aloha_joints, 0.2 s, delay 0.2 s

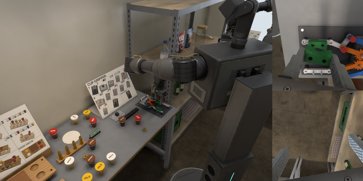R joints 141 44 -121 131 -72 31 -150, 399 -301 477, 0 -1 -100, 63 78 0, 110. L joints 75 26 -105 102 -71 -18 94, 447 183 117, -1 0 -100, 95 32 -1, 46. Torso joints 896. Base. Camera -588 713 983, 79 -27 -55, -33 -95 -1
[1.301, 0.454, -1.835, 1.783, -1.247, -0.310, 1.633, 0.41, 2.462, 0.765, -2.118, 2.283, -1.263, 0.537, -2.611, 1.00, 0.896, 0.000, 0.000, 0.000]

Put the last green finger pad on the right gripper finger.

[1.250, 0.228, -1.812, 1.431, -1.213, -0.263, 1.725, 0.32, 2.461, 0.764, -2.117, 2.284, -1.261, 0.537, -2.608, 1.00, 0.896, 0.000, 0.000, 0.000]
